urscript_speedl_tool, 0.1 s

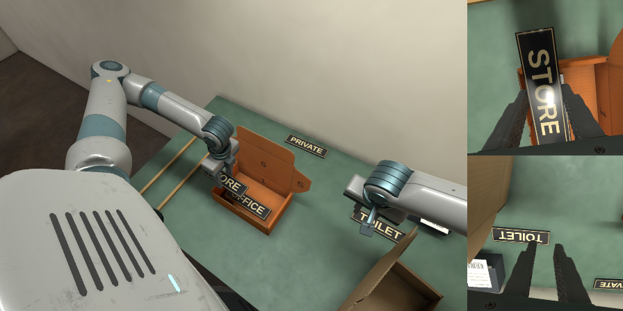R 290 723 299, 15 97 18, -76 0 65, 26. L -107 814 481, -5 100 3, 60 1 80, 49. Base. Camera 946, -7 81 58, 100 9 0

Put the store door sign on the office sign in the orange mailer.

speedl(in_tool([0.000, 0.000, 0.000, 0.00, 0.00, 0.00]), a=5) # right
rq_move(203) # right
speedl(in_tool([-0.156, 0.033, 0.070, 0.00, 0.00, 0.00]), a=5) # left
rq_move(177) # left
set_base([0.000, 0.000, 0.00])
